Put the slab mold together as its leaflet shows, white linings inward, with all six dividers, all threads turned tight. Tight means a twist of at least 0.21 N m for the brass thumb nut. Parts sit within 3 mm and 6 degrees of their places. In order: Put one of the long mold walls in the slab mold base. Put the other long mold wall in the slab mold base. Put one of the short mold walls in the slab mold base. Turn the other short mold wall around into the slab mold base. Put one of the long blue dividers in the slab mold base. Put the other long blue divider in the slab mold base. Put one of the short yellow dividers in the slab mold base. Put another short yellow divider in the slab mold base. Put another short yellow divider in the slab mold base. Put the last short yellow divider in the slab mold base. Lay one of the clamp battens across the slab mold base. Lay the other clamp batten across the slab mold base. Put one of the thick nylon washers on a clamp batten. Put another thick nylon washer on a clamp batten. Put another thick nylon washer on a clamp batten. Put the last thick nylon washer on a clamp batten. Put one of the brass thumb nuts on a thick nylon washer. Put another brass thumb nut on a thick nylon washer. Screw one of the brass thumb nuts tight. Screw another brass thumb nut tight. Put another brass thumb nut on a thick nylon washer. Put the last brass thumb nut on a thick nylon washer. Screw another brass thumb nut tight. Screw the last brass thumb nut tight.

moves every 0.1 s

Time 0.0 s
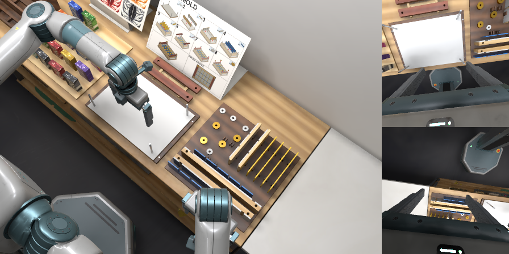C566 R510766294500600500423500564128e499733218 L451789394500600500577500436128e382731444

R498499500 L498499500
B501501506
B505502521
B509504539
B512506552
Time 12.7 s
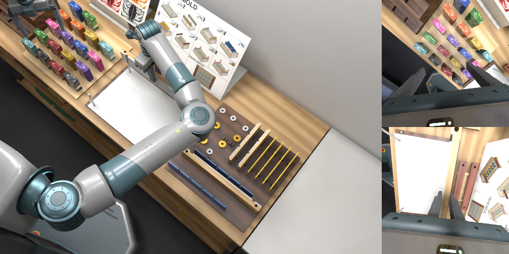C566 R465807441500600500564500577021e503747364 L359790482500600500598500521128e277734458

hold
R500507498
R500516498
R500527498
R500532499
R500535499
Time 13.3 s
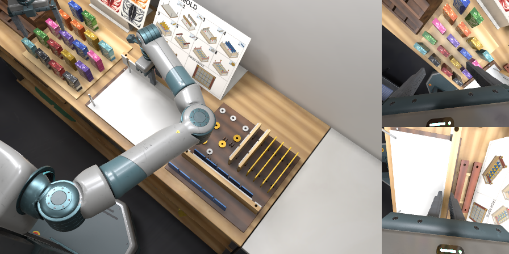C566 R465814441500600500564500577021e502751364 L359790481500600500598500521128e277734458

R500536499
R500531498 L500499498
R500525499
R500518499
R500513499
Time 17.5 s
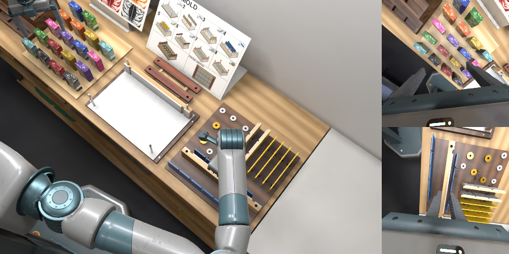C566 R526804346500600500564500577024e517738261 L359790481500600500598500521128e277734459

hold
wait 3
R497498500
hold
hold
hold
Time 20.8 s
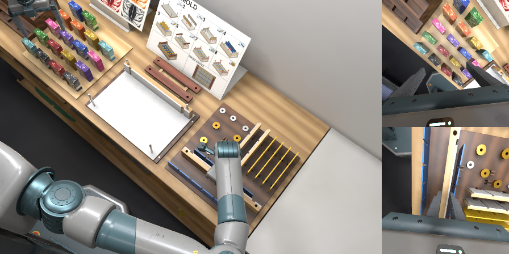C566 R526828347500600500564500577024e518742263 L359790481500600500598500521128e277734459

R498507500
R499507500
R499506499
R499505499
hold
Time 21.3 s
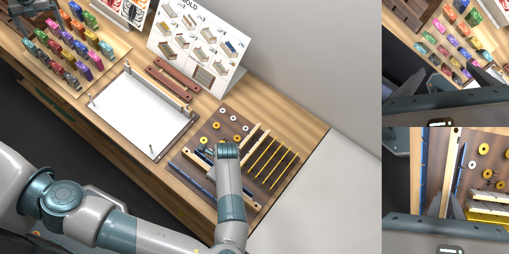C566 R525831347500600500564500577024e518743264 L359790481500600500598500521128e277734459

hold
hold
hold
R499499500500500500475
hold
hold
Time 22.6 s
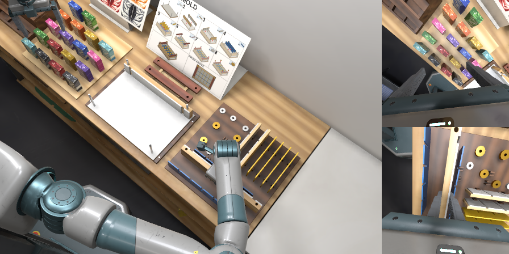C566 R525827347500600500564500577021e518742263 L359790481500600500598500521128e277734459

R466454518
R453463525e509500526
R444473531e511503538
R441478533e512503544
R439480533
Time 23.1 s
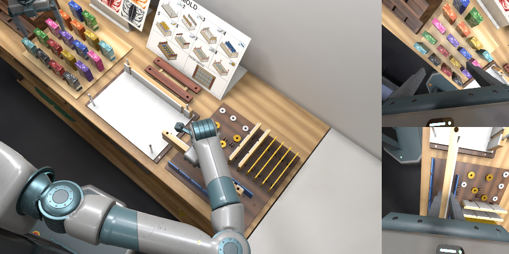C566 R506812358501600500564500576021e521742273 L359790481500600500598500521128e277734459

R439480533
R439479533
R439480533
R439480533
R439480533e500499574
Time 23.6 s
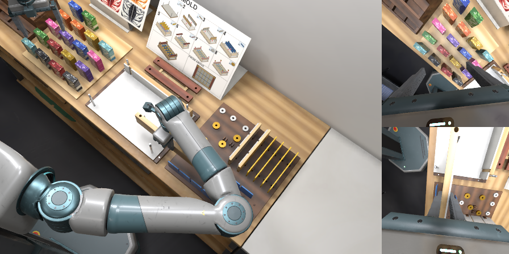C566 R482804372501600500564500576021e524744296 L359790481500600500598500521128e277734459

R439480533
R439480534
R439480533
R439480533
R439480533
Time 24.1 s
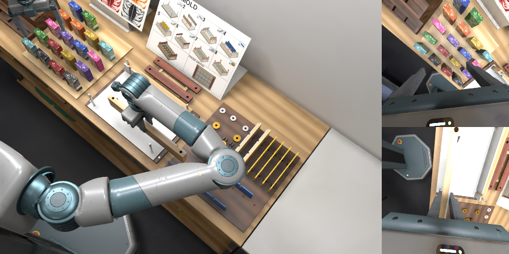C566 R457797386501600500564500576021e521742327 L359790481500600500598500521128e277735458

R439481533
R440484532e470490572
R442489531e467493567
R452503525e470500553
R463517519
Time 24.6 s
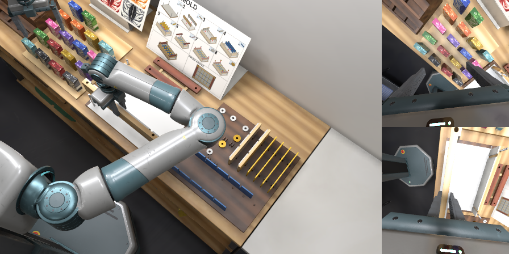C566 R437793398501600500564500577021e509739356 L359790481500600500598500521128e277734458

R478526511
R489526505
R496518501
hold
hold
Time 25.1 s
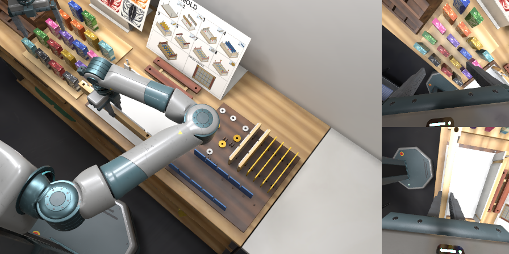C566 R431802401500600500564500577021e505745361 L359790481500600500598500521128e277734458

hold
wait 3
R502498498
hold
hold
R501499498
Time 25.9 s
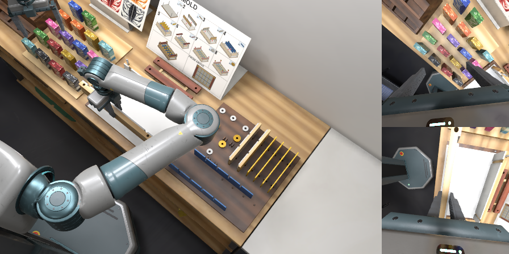C566 R431802401500600500564500577021e505745361 L359790481500600500598500521128e277734458

hold
hold
R500500499
R500502498
R500504498
R500505498
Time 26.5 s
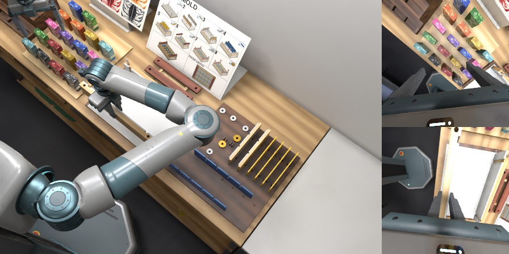C566 R431803401500600500564500577021e505746361 L359790481500600500598500521128e277734458

R500506498
R500506498
R500506498
R500506499
R500505499
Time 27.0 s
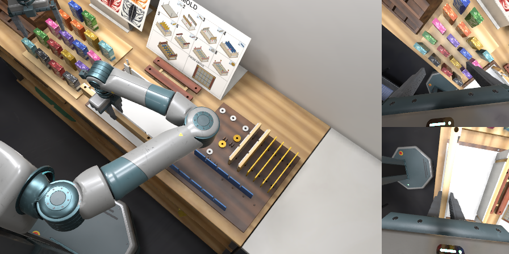C566 R431806400500600500564500577021e505748360 L359790481500600500598500521128e277734458

R500504499
hold
hold
hold
hold
R500507499
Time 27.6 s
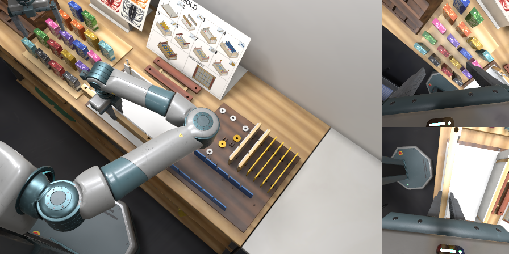C566 R431807400500600500564500577021e505749360 L359790481500600500598500521128e277734458

R500516499
R500526498
R501532498
R500536498
R500536499
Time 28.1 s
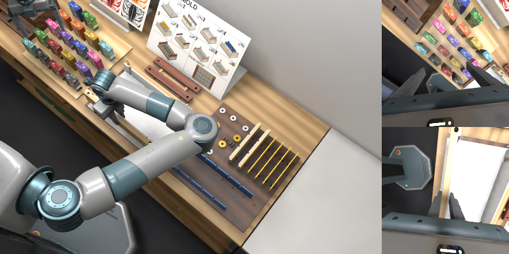C566 R431819400500600500564500577021e505755359 L359790481500600500598500521128e277734458

R500532499
R500525499
R500518499
R500513499
hold
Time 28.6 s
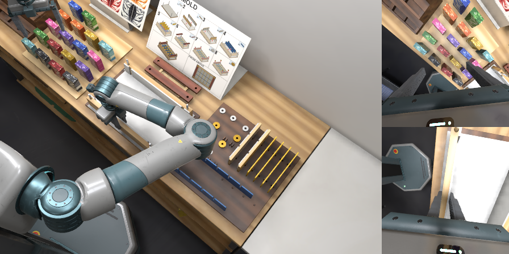C566 R431829400500600500564500577021e504762357 L359790481500600500598500521128e277734458

R500503498
hold
hold
R500499499
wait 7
R500498499500500500514
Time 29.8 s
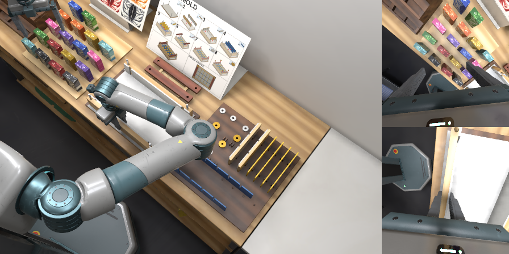C566 R431829400500600500564500577021e504763357 L359790481500600500598500521128e277734458

R500499499
hold
hold
R500491498
R502481498500501500500
R512468497500505500500
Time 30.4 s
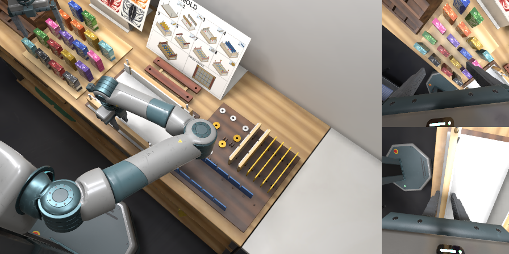C566 R431828400500600500564500577035e504762357 L359790481500600500598500521128e277734458

R525462495500510500494
R543468492500516500500
R556479490500521500500
R566489488500524500500
R569494488500526500500
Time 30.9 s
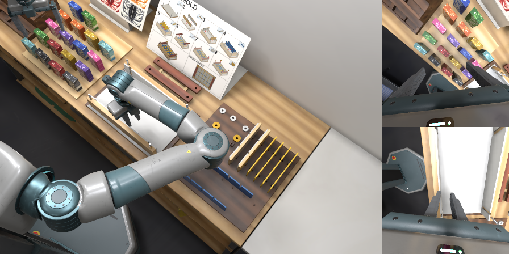C566 R445816399500600500577500564029e513754344 L358790481500600500598500521128e277734458

R570496488500526500500
R569496488500526500500e519488446
R569496488500526499500
R569495489500527499500
R570496488500527499500
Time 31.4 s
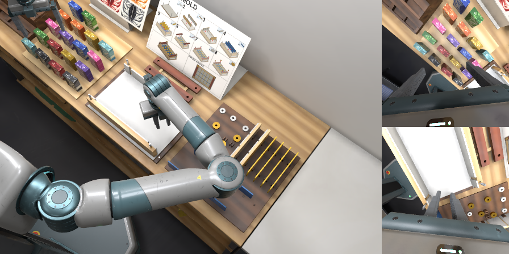C566 R476815394500600500596500528029e521750322 L359790481500600500598500521128e277734458

R570496489500526499500
R570496488501526499500
R569496489501526499500
R569495488500526500500
R569495489500526500500
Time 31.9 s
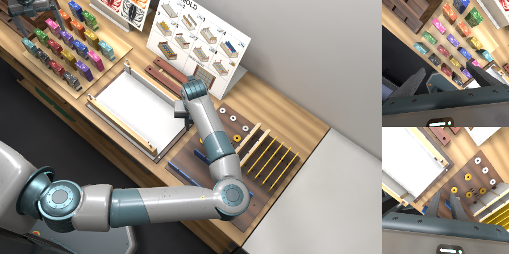C566 R504813390500600500600500492029e524748306 L359790481500600500598500521128e277734458

R569495488500526499500
R569496489500527499500e501493488
R569495488500527499500
R569495489500526499500
R566496489500525499500
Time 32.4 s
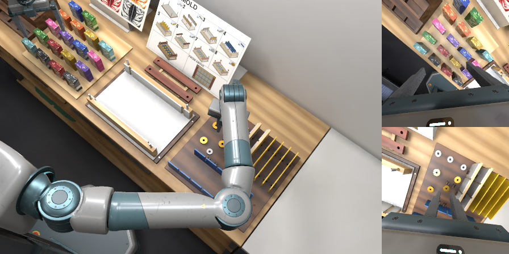C566 R532812385499600500590501456029e524745300 L359790481500600500598500521128e277734458

R561497490500523499500
R546502492500518498500
R530507494500512498500
R515508497
hold
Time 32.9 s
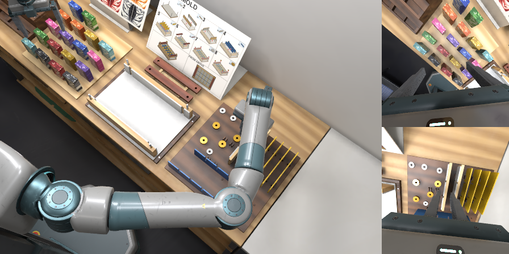C566 R550813383500600500577500436029e524746301 L359790481500600500598500521128e277734458

hold
hold
hold
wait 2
R497498500
hold
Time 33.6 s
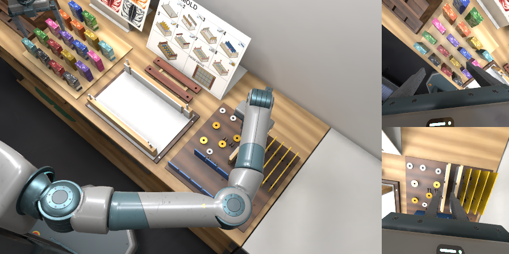C566 R551814383500600500577500436029e524746301 L359790481500600500598500521128e277734458

hold
hold
hold
R499506500
R499514500
R499525500
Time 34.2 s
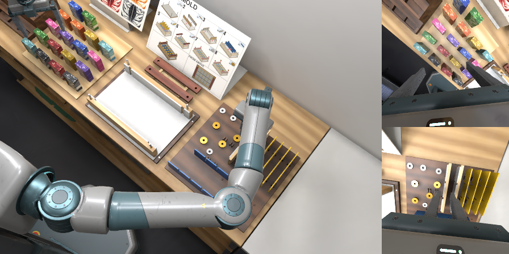C566 R550816383500600500577500436029e524746301 L359790481500600500598500521128e277734458

R499533500
R499534500
R499531499
R499524499501501500500
R499518499
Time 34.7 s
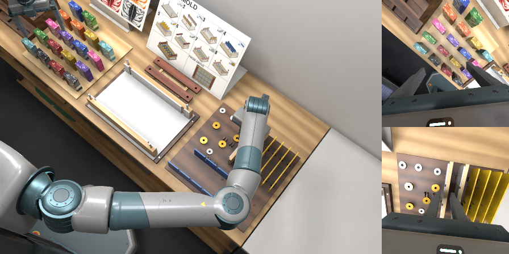C566 R550828383500600500577500436029e523751302 L359790481500600500598500521128e277734458

R499511499
hold
hold
hold
hold
R499498500500500500470
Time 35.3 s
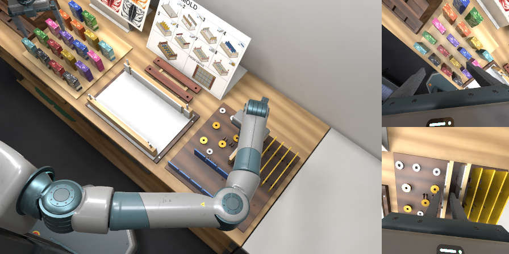C566 R550831383500600500576500435029e523752302 L359790481500600500598500521128e277734458

hold
hold
hold
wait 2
R499488499
R497477499
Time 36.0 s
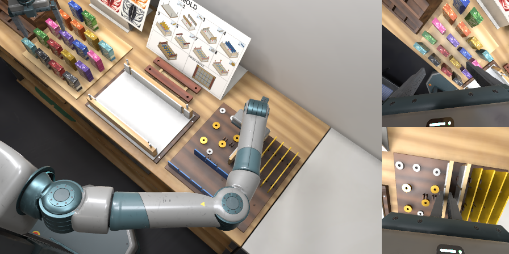C566 R550831383500600500576500435013e523752302 L359790481500600500598500521128e277734458

R490460501
R479451503
R462452507e502483501
R448460510
R438469512
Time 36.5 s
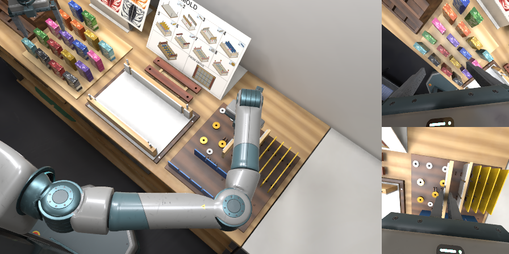C566 R541815385501600501576500435013e524746300 L359790481500600500598500521128e277734458

R433473512
R432475512
R432475512
R432475513
R431475513
